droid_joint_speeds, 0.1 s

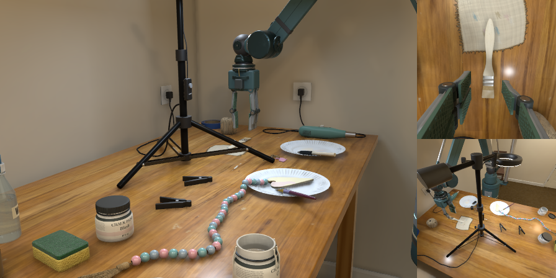R joints 13 29 137 0 90 -103, 772 -174 80, 0 0 -100, 100 0 0, 60. Torso joints 73. Camera 168 1242 376, 46 -86 -23, -88 -47 -2

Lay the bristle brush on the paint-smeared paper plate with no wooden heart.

[0.00, 0.00, 0.00, -0.01, 0.00, 0.00, 0.66, 0.000]
